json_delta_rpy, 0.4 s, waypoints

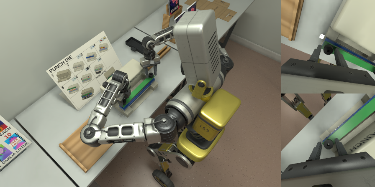R 374 -81 936, -26 13 -96, 44 90 1, 44. L 363 170 937, 0 0 -100, 31 -95 0, 44. Base. Camera -95 520 1863, 38 -41 -83, -74 -68 0

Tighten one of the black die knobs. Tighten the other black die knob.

{"right": {"position": {"x": 0.7, "y": -0.7, "z": -2.1}, "rotation": {"roll": -5.8, "pitch": -11.7, "yaw": 45.8}}, "left": {"position": {"x": -0.1, "y": 0.1, "z": -3.4}, "rotation": {"roll": 0.0, "pitch": 0.0, "yaw": 48.3}, "grip": 0.34}}
